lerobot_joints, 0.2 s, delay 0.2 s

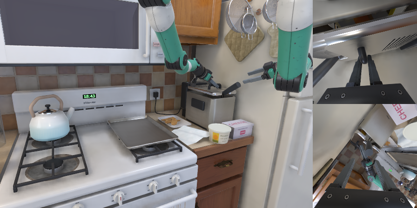R joints 20 21 90 -115 87 81, 468 -136 334, 49 79 -37, -82 27 -50, 62. L joints -6 36 54 36 -42 -56, 608 34 256, 70 -48 -53, 64 75 16, 16. Torso joints 641. Base. Camera -652 -79 446, 90 36 -25, 38 -93 2
{"right_j1.pos": 20.0, "right_j2.pos": 21.0, "right_j3.pos": 89.9, "right_j4.pos": -114.6, "right_j5.pos": 87.2, "right_j6.pos": 80.9, "right_grip.pos": 77, "left_j1.pos": -6.4, "left_j2.pos": 36.2, "left_j3.pos": 54.2, "left_j4.pos": 36.4, "left_j5.pos": -42.0, "left_j6.pos": -55.6, "left_grip.pos": 20, "t1.pos": 641.1, "forward.pos": 0.0, "left.pos": 0.0, "turn_left.pos": 0.0}

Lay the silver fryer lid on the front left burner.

{"right_j1.pos": 20.0, "right_j2.pos": 21.0, "right_j3.pos": 89.9, "right_j4.pos": -114.6, "right_j5.pos": 87.2, "right_j6.pos": 80.9, "right_grip.pos": 77, "left_j1.pos": -9.9, "left_j2.pos": 26.3, "left_j3.pos": 85.2, "left_j4.pos": 17.1, "left_j5.pos": -50.9, "left_j6.pos": -29.5, "left_grip.pos": 0, "t1.pos": 641.2, "forward.pos": -0.1, "left.pos": -0.1, "turn_left.pos": 0.0}
